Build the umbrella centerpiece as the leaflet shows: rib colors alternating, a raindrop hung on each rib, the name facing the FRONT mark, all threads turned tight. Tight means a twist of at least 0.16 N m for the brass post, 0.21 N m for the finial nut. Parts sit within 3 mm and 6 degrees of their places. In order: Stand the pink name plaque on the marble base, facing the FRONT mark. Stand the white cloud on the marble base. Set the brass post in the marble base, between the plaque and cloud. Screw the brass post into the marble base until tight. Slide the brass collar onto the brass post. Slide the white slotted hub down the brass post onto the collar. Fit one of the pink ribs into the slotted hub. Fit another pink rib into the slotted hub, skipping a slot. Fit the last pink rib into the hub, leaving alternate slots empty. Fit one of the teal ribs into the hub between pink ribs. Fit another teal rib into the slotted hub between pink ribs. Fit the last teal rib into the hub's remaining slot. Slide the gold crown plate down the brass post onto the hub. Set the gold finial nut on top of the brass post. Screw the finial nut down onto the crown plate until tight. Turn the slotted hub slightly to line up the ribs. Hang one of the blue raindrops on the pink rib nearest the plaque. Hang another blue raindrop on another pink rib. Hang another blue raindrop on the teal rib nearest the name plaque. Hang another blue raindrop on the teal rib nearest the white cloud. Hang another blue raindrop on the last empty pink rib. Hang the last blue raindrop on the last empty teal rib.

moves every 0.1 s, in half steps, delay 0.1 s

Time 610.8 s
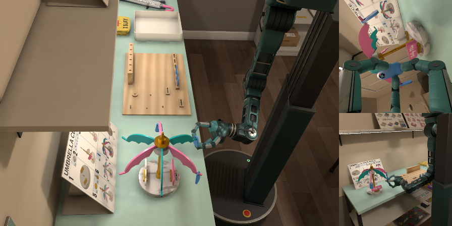C547 R541761456413513452547557432030t500475636i519511636m479512636e613739532

R492508496i500498499m503496498
Ri500498499m503496498
R502502499i500498499m503496498
Ri500498500m503496498
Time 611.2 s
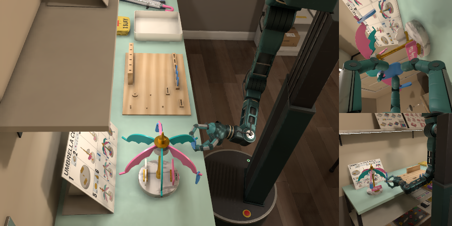C547 R539762455413513452547557432030t500475636i519511636m479512636e612739530

Ri500498500m503496498
Ri500498500m503496498
Rt500502499i500499500m502498499
Rt500499500m501500500
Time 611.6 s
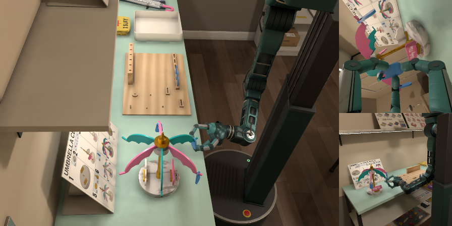C547 R540762455413513452547557432030t500475636i519511636m479512636e612739530

Ri501501500m499501500
Rt500498500i502501500m498501500
Rt500497500i503502500m497502500
Rt500497500i503502500m497502500
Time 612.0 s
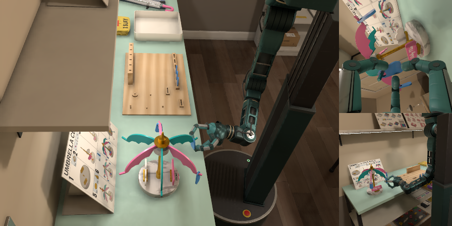C547 R540762455413513452547557432033t500474636i520511636m478513636e612739530

Rt500497500i505503500m497502500
hold
hold
hold
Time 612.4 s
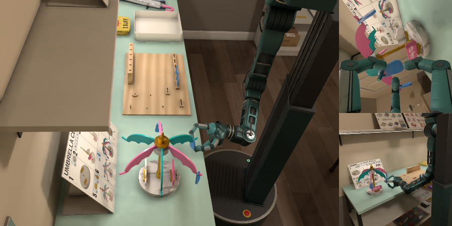C547 R540762455413513452547557432041t500471636i524514636m475514636e612739530

R504500505
R512498510
R528496518
R544494527
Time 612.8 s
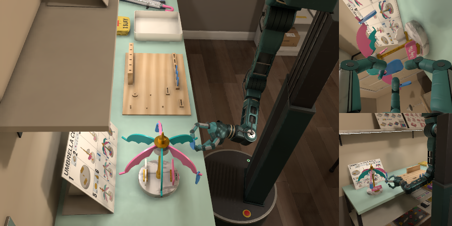C547 R541762456413513452547557432042t500471636i525514636m475515636e613739531

R547494530
R536494523
R520496514
hold
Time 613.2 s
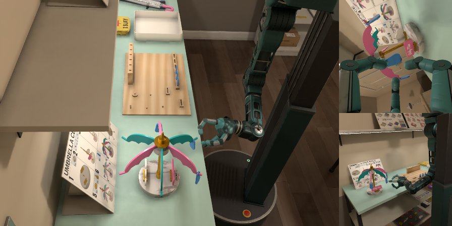C547 R550761461413513452547557432042t500471636i525514636m475515636e613739538

hold
hold
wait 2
R502498499
hold
